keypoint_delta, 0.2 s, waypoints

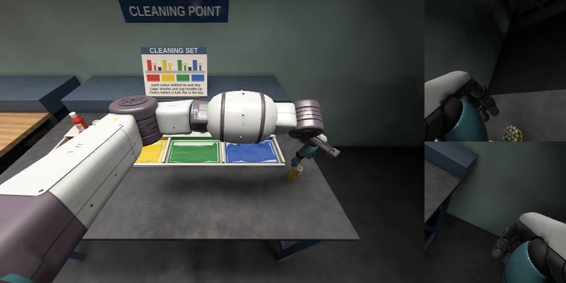R 746 378 224, 0 100 0, 20 0 98, 56, tips 22 20 153, 30 96 155, 6 96 154. L 351 472 367, 0 100 0, -83 0 -55, 61, tips 21 -17 153, 30 -99 155, 6 -99 154. Base. Head 0 46. Camera 637, 0 72 70, 100 0 0

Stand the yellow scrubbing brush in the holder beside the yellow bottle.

R500501500501500505498500496t500500500i500499500 L514503497499500500500500499t500501500i500499500m500499501 B500500500 E500500
